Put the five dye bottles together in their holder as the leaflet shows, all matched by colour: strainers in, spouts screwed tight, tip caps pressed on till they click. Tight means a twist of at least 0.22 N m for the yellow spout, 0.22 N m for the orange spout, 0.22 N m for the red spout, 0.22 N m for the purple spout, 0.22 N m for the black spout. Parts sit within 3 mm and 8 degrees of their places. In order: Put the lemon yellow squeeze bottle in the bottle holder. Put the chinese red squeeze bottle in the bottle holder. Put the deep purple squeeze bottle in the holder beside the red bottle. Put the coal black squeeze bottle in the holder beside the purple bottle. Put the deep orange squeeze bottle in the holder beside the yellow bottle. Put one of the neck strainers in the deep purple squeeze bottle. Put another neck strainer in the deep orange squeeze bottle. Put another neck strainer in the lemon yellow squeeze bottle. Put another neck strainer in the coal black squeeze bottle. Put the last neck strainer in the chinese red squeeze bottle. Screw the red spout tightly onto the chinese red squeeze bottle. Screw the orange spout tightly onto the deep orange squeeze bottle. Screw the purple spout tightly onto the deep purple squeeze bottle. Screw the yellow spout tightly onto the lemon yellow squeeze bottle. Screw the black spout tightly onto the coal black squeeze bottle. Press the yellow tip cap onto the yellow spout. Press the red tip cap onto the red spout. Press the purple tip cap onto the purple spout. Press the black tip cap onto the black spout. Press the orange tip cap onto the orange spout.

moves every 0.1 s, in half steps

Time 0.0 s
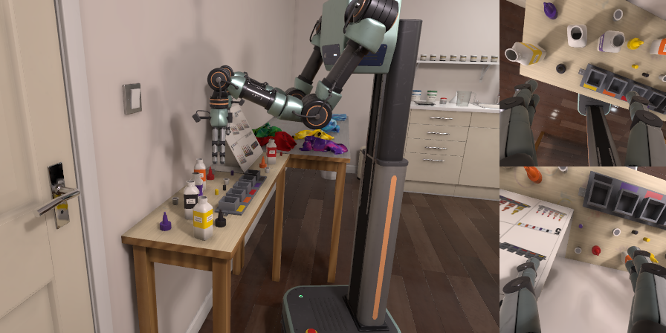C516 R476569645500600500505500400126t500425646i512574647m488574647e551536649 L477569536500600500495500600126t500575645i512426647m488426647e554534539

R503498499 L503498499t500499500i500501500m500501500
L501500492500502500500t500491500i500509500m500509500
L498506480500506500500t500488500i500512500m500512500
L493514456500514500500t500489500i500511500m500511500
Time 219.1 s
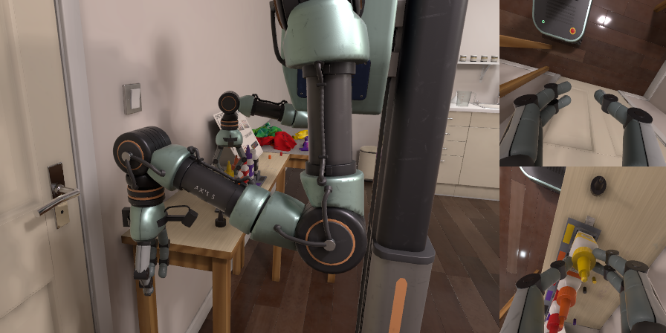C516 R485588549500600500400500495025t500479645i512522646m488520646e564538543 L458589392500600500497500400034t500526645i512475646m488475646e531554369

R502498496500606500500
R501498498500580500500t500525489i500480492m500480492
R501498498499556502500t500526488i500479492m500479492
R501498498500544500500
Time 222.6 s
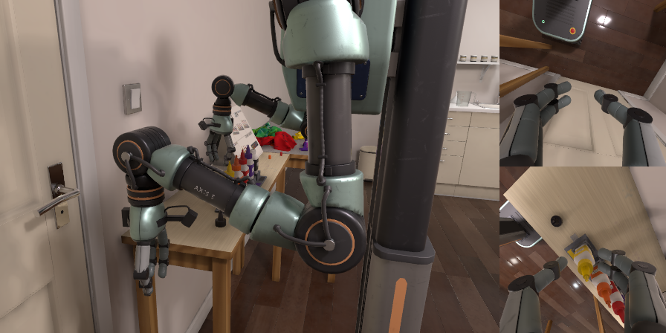C516 R477576539495600500426496568045t500469645i512530647m488530646e555544536 L458589392500600500497500400034t500526645i512475646m488475646e531554369

R500552444504410495500
R504556445501408492500
R508558447501408492500
R508562447502408496500
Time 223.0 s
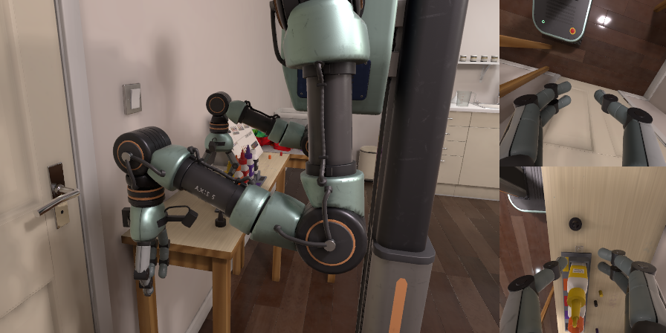C516 R478588527500600500400500507045t500469645i512530647m488530646e553552515 L458589392500600500497500400034t500526645i512475646m488475646e531554369

R511558450500422500500
R513552455500438500500
R512538468502460501500
R508522482502478501500
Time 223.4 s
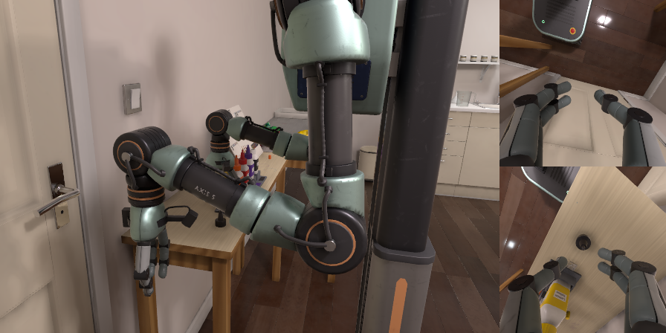C516 R480599518500600500407500463045t500469645i512530647m488530646e556555500 L458589392500600500497500400034t500526645i512475646m488475646e531554369

R504510491500490500500
R502502496
hold
hold
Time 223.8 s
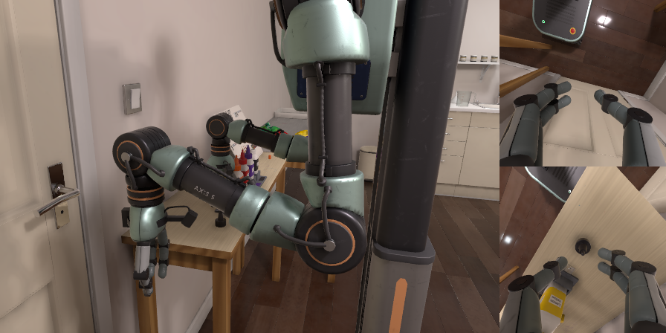C516 R480601516500600500410500457045t500469645i512530647m488530646e556555498 L458589392501600500497500400034t500526645i512475646m488475646e531554369

R502510501
R502526501
R502542501
R502552501
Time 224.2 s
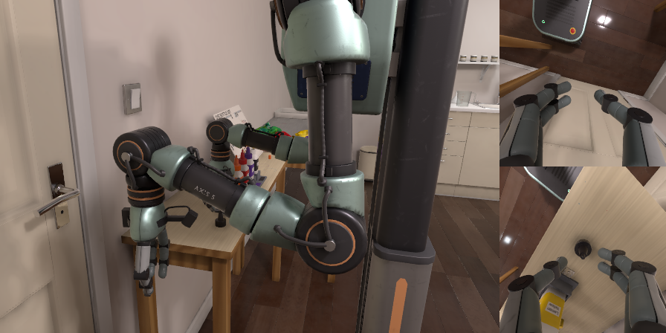C516 R480606517500600500410500457045t500469645i512530647m488530646e557555498 L458589392500600500497500400034t500526645i512475646m488475646e531554369

R502552501
R503546499
R503534499
R503520499
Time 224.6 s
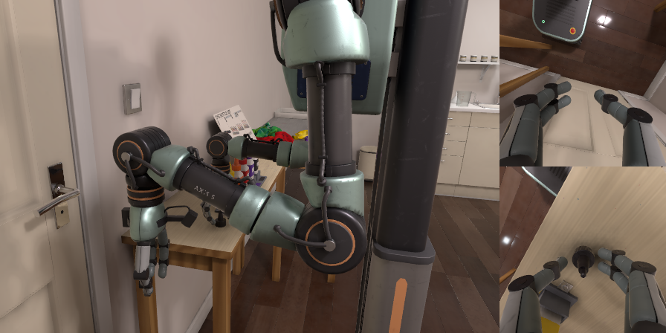C516 R480617517500600500410500457045t500469645i512530647m488530646e557555497 L458589392500600500497500400034t500526645i512475646m488475646e531554369

hold
hold
R500500500
hold
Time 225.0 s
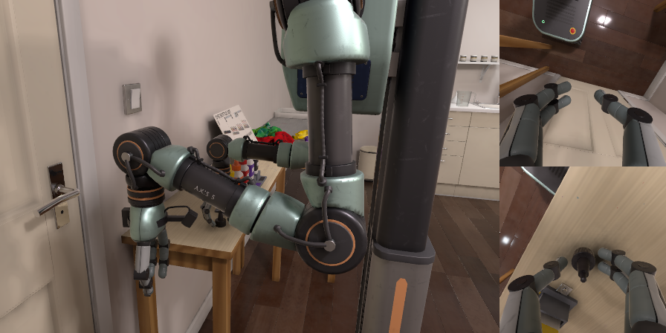C516 R480618517500600500410500457045t500469645i512530647m488530646e557555497 L458589392500600500497500400034t500526645i512475646m488475646e531554369

hold
R503498499t500504500i500496500m500496500
Ri500495500m500495500
R503500499t500504500
Rt500504500i500495500m500495500
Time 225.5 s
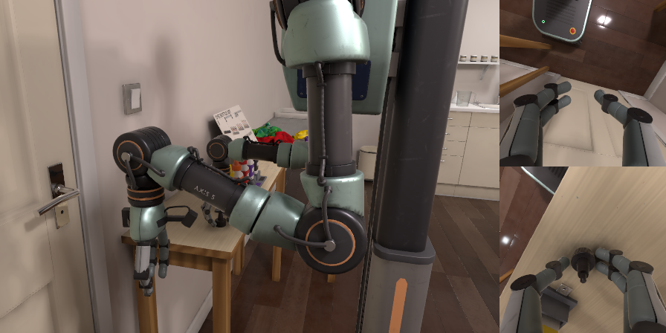C516 R480618517500600500410500457037t500472645i512526646m488526646e557555497 L458589392500600500497500400034t500526645i512475646m488475646e531554369

Rt500504500i500495500m500495500
Rt500504500i500495500m500495500
Rt500504500i500495500m500495500
Rt500499500i500495500m500495500
Rt500505499i500496499m500496499
R502496501t500518494i500488496m500488496
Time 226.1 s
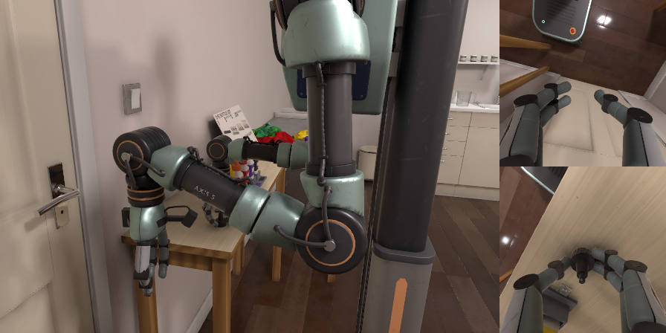C516 R480618516500600500410500457029t500474646i512520647m488521647e557555497 L458589392500600500497500400034t500526645i512475646m488475646e531554369

R502482501t500529487i500481492m500481492
R499462502500498500500t500531485i500479491m500479491
R494436508500494500500t500530485i500477490m500477490
R486414518500492500500t500529486m500476490
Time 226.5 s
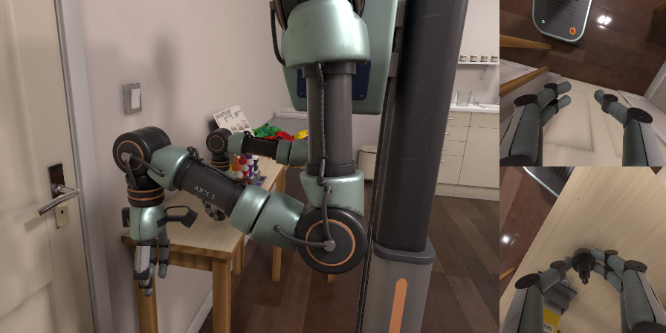C516 R480613517500600500410500456025t500478644i512520646m488520646e556555498 L458589392500600500497500400034t500526645i512475646m488475646e531554369

R472408534500488500500i500476490
R465414550500484500500
R465428567500480500500
R466438579500478500500
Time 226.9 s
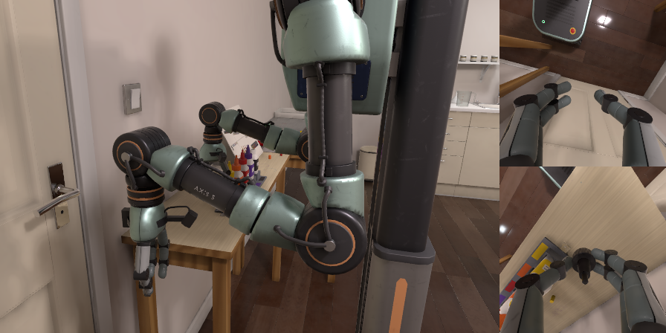C516 R472592528500600500416500445025t500478644i512520646m488520646e548553512 L458590392501600500497500400034t500526645i512475646m488475646e531554369

R473450589498476499500
R479456595498474499500
R487464601500472500500
R493472602502472501500
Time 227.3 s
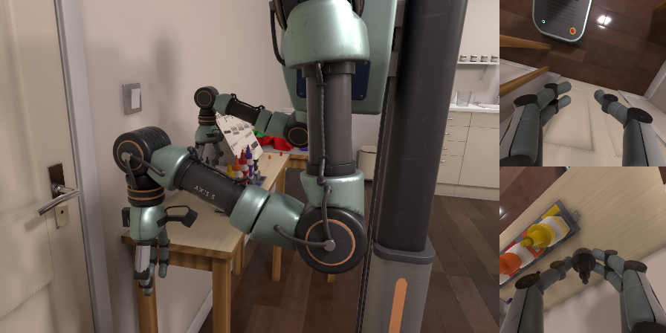C516 R467583548500600500429500430025t500478644i512520646m488520646e542545533 L458589392500600500497500400034t500526645i512475646m488475646e531554369

R500476607501470503500
R508478603499470502500
R513480606500468500500
R517484603502470501500
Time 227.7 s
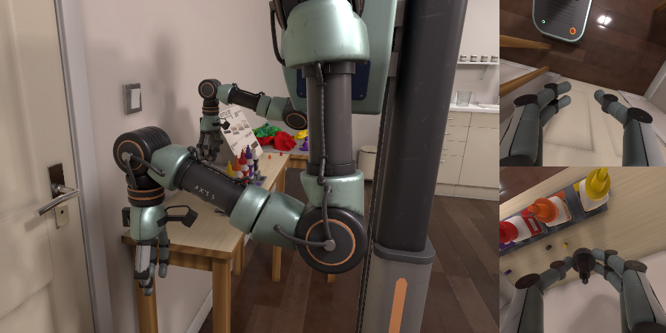C516 R468579571500600499447499415025t500478644i512520646m488520646e543534549 L458589392500600500497500400034t500526645i512475646m488475646e531554369

R523488603502470501500
R527488605502468501500
R532490598502470501500
R538490599502470501500
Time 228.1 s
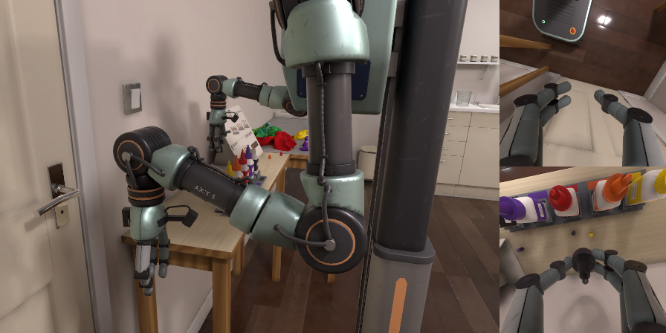C516 R473577594500600499467499406025t500478644i512520646m488520646e544524558 L458589392500600500497500400034t500526645i512475646m488475646e531554369

R545494598500472500500
R549498593502474501500
R555502589502474501500
R566504585503474499500
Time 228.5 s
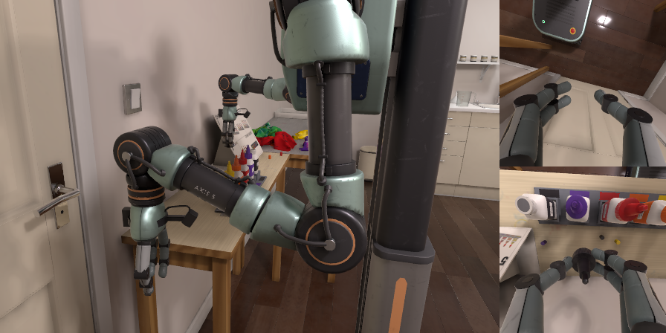C516 R484577615499600499487499401025t500478644i512520646m488520646e544516563 L458589392500600500497500400034t500526645i512475646m488475646e531554369

R572508575502478501500
R577514564502480501500
R574516547503484499500
R563516531503488499500
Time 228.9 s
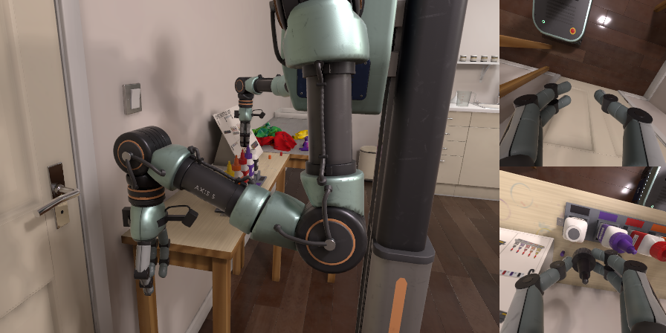C516 R497580629499600499501499400025t500478644i512520646m488520646e546511566 L458589392500600500497500400034t500526645i512475646m488475646e531554369

R545512517
R527506507500496500500
R513500501
R505498498
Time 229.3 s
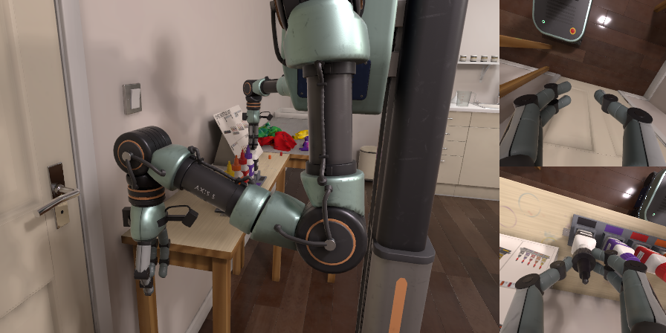C516 R506582633500600499506499400025t500478644i512520646m488520646e548510567 L459589392500600500497500400034t500526645i512475646m488475646e531554369

R503498497
hold
hold
Rt500528488
hold
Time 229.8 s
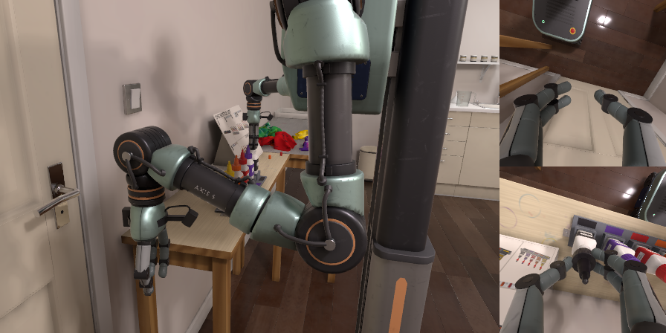C516 R506583633500600499505500400025t500478644i512520646m488520646e549510567 L458589392500600500497500400034t500526645i512475646m488475646e531554369

hold
R500496496
hold
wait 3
R503500497
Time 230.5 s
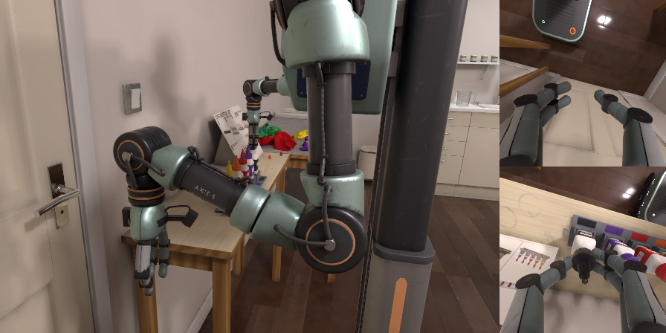C516 R506583633500600499505500400025t500478645i512520646m488520646e549510567 L458589392500600500497500400034t500526645i512475646m488475646e531554369

R503502497
R502506496
R502506496
R502508496
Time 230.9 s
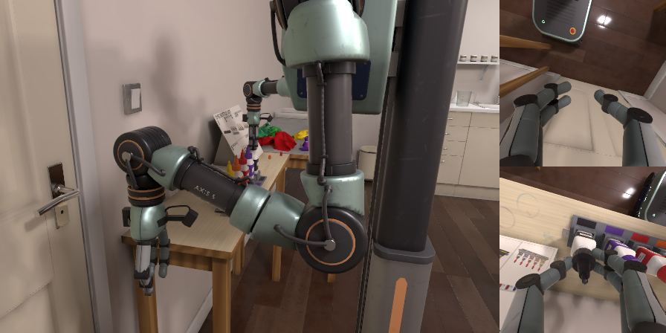C516 R506584632500600499505499400025t500478645i512520646m488520646e548511567 L458589392500600500497500400034t500526645i512475646m488475646e531554369

R502508496
R501506498
R503508497
R503512497
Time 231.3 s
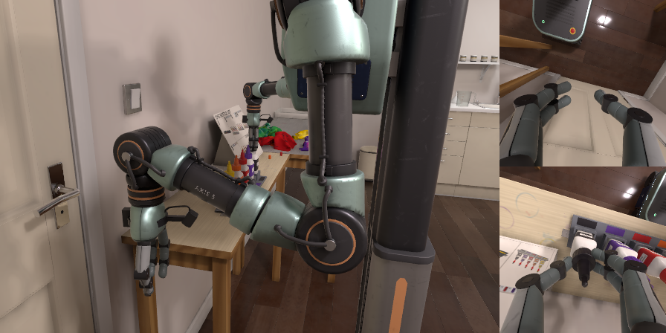C516 R506585632500600500505500400025t500478645i512520646m488520646e547512566 L459589392500600500497500400034t500526645i512475646m488475646e531554369

R501498498
R501496498500500500500
hold
hold
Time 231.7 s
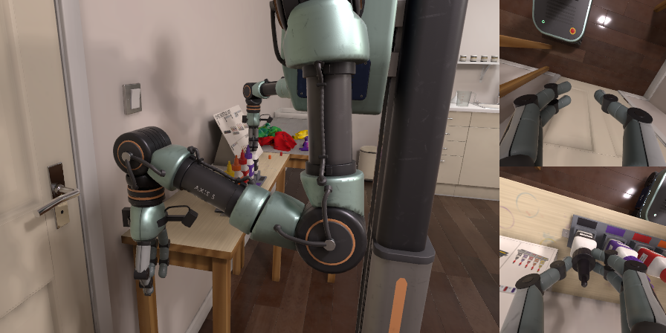C516 R506585633500600500505500400025t500478645i512520646m488520646e548511566 L458589392500600500497500400034t500526645i512475646m488475646e531554369

hold
hold
hold
R503500497500504500500
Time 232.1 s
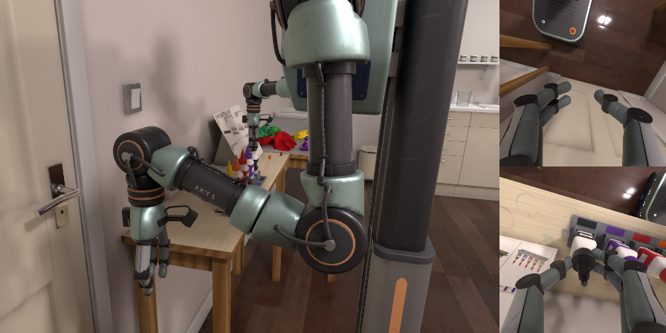C516 R506585632500600500505500400025t500478645i512520646m488520646e548512566 L458589392500600500497500400034t500526645i512475646m488475646e531554369

R505500498500510500500
R505500498500518500500
R503500497500528500500
R503500497500542500500
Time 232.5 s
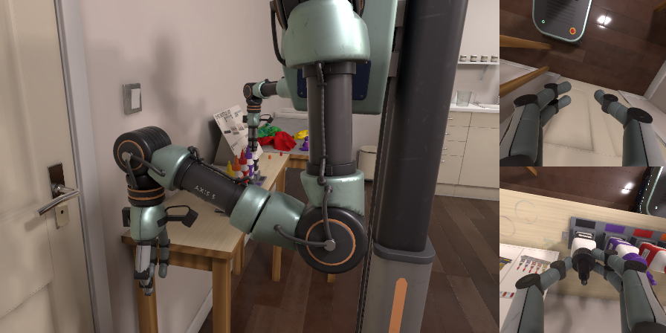C516 R506586632500600500492500400025t500478645i512520646m488520646e548512566 L458589392500600500497500400034t500526645i512475646m488475646e531554369

R503498497502552501500
R502498496502560501500
R502498496500564500500
R502500496500568500500
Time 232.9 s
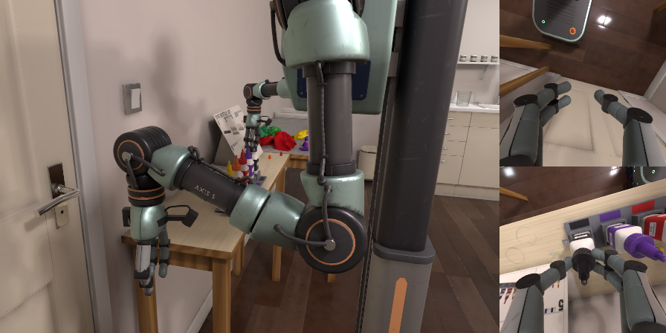C516 R507586632500600500451500413025t500478645i512520646m488520646e548512566 L459589392500600500497500400034t500526645i512475646m488475646e531554369

R502500496500572500500
R502500496500576500500
R502500496500578500500
R502500496500580500500
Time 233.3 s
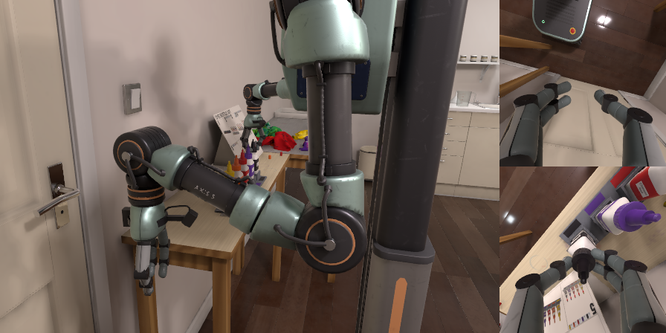C516 R507587632500600500413500452025t500478645i512520646m488520646e548512566 L458589392500600500497500400034t500526645i512475646m488475646e531554369

R502500496500580500500
R502500496500580500500
R502500496500580500500
R502500496500580500500
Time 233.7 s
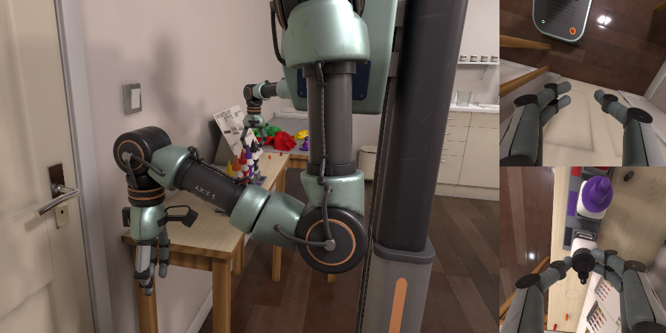C516 R507587632500600500400500509025t500478645i512520646m488520646e548512566 L459589392500600500497500400034t500526645i512475646m488475646e531554369

R502500496500578500500
R502500496500580500500
R502500496500580500500
R502500496500582500500
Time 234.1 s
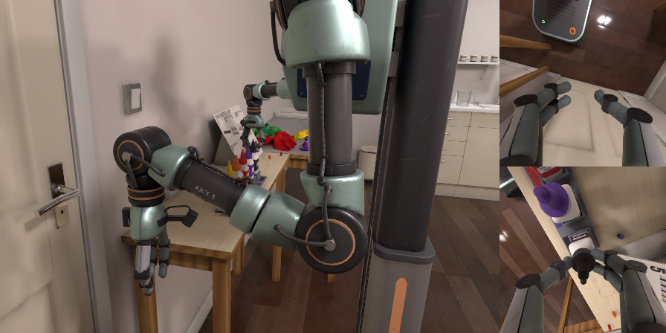C516 R507587632500600500422500563025t500478645i512520646m488520646e548512566 L458589392500600500497500400034t500526645i512475646m488475646e531554369

R502498496500580500500
R502498496500580500500
R502500496500580500500
R500500496500580500500
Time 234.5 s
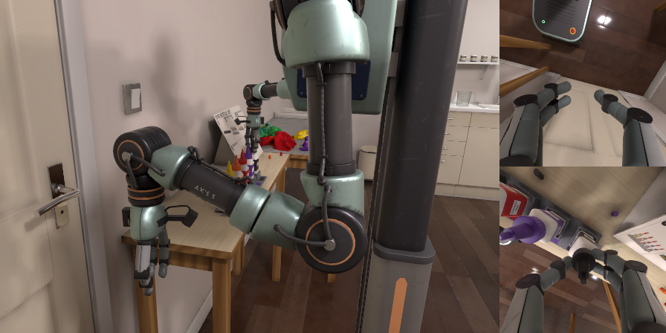C516 R506587632500600500472500596025t500478645i512520646m488520646e548512566 L458589392500600500497500400034t500526645i512475646m488475646e531554369

R500498496500578500500
R502498496500582500500
R501500498500580500500
R501500498500580500500
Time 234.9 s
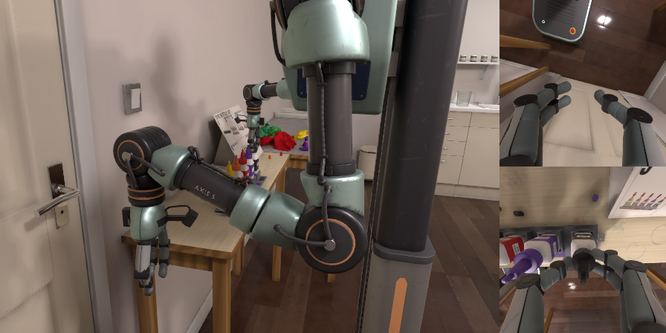C516 R506587632500600500531500595025t500478645i512520646m488520646e548512566 L458589392500600500497500400034t500526645i512475646m488475646e531554369

R502498496500580500500
R502500496502578501500
R501500498502578501500
R501498498499580502500
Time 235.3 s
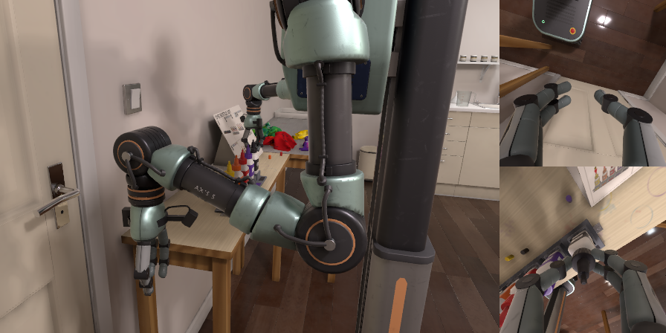C516 R506587632500600501574499567025t500478645i512520646m488520646e548512566 L458589392500600500497500400034t500526645i512475646m488475646e531554369

R501498498499580502500
R501500498500580500500
R501500498500580500500
R501498498500580500500
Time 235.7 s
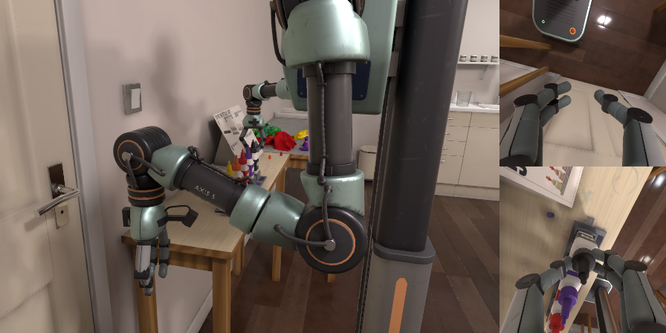C516 R506587632500600500600500507025t500478645i512520646m488520646e547512566 L459589392500600500497500400034t500526645i512475646m488475646e531554369

R501498498500580500500
R501500498502580501500
R501500498502580501500
R503498499500572500500
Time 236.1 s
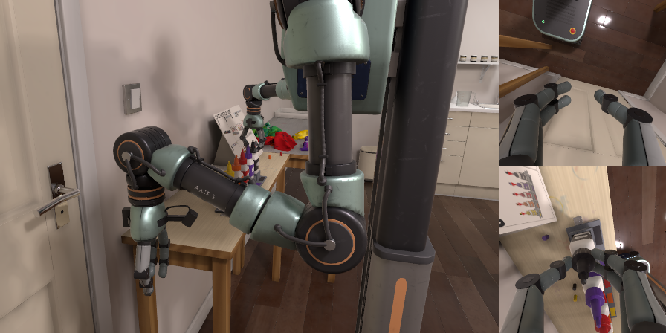C516 R506587632500600500586500449025t500478645i512520646m488520646e547512566 L459589392500600500497500400034t500526645i512475646m488475646e531554369

R501498498500544500500
R501498498
hold
hold
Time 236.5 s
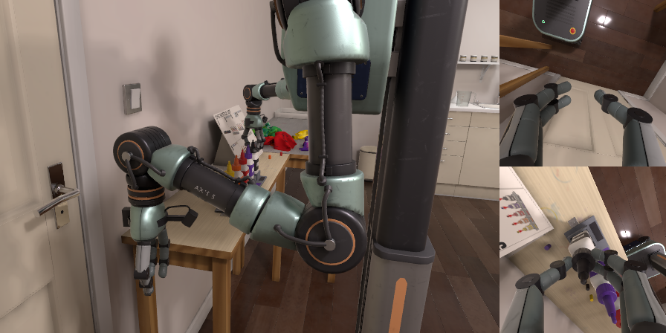C516 R506587632500600500575500434025t500478645i512520646m488520646e547512566 L458589392500600500497500400034t500526645i512475646m488475646e531554369

R501498498500496500500t500521491i500484494m500482493
R501498498500494500500t500506498i500495499m500495499
R499496497500494500500t500499500i500501500m500501500
R499496497502486501500t500498500i500502500m500502500
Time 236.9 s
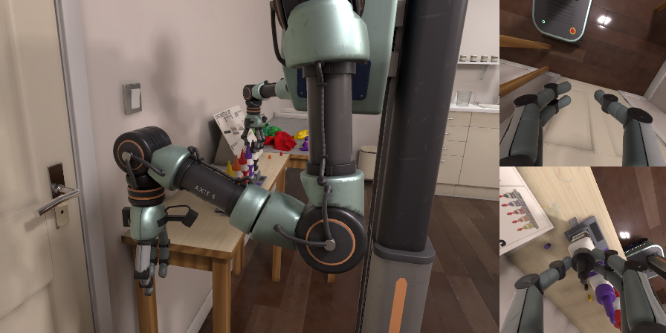C516 R506587632500600500577500436027t500476645i512520646m488521646e546512566 L458589392500600500497500400034t500526645i512475646m488475646e531554369

R499498497502450501500t500497500i500503500m500503500
R502498496500412500500t500496500i500505500m500505500
R502496496500392500500t500496500i500506500m500506500
R502496496500390500500i500504500m500504500
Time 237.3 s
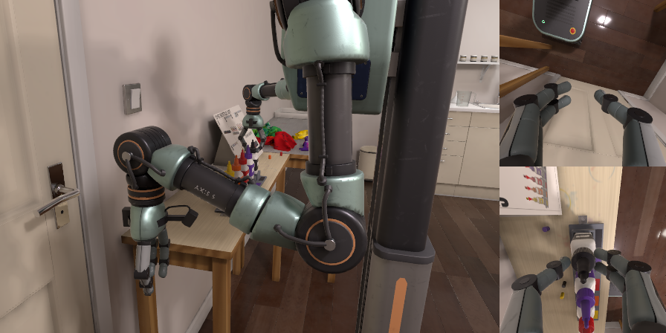C516 R506587632500600500599500487036t500472645i512525646m488525647e547512566 L458589392500600500497500400034t500526645i512475646m488475646e531554369

R502496496500390500500t500499500
R502498494500390500500
R504496495500388500500
R503496497500390500500
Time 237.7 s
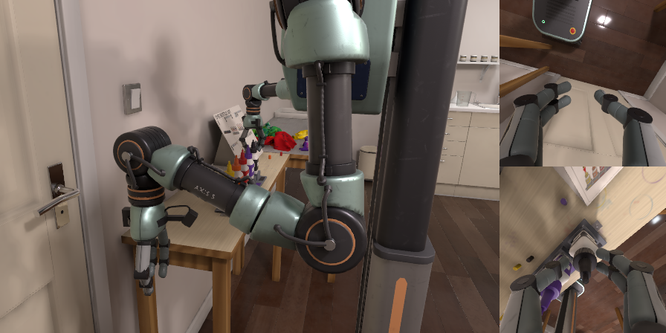C516 R506587632500600500577500564039t500471645i512527646m488527647e548512566 L458589392500600500497500400034t500526645i512475646m488475646e531554369

R503496497500388500500
R502498496500388500500
R503498497500390500500
R503496497500390500500
